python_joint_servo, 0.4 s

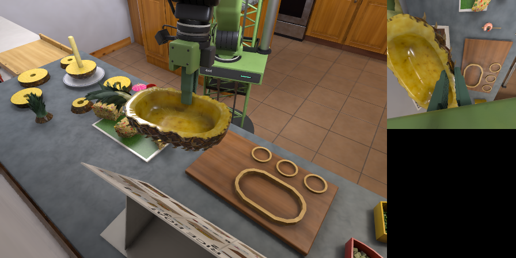R joints -6 30 83 -3 56 101, 930 86 318, 20 -1 -98, -98 7 -21, 14. Torso joints 580. Base. Camera 1338 238 650, -69 -24 -69, -32 95 -1
arm.servo_j([-0.109, 0.517, 1.444, -0.045, 0.978, 1.771])
arm.gripper.move(0.014)
torso.move(0.580)
base.move(0.000, 0.000, 0.000)

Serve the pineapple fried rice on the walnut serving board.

arm.servo_j([-0.110, 0.512, 1.449, -0.050, 0.968, 1.774])
arm.gripper.move(0.000)
base.move(-0.009, -0.024, 0.199)
